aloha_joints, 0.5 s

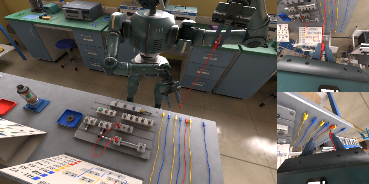R joints 73 -10 -95 97 37 -73 69, 362 230 108, 46 45 -77, -70 71 0, 56. L joints 134 75 -75 116 110 -98 29, 360 300 489, 61 -22 -76, 35 94 1, 13. Torso joints 387. Base. Camera 860 143 710, -65 -17 -74, -27 96 1
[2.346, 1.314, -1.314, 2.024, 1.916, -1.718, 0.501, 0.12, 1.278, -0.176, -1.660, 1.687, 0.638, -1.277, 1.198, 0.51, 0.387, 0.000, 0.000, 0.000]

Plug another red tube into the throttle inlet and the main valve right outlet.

[2.348, 1.308, -1.312, 2.017, 1.916, -1.722, 0.502, 0.00, 1.273, -0.178, -1.663, 1.683, 0.632, -1.272, 1.197, 0.51, 0.387, 0.000, 0.000, 0.000]
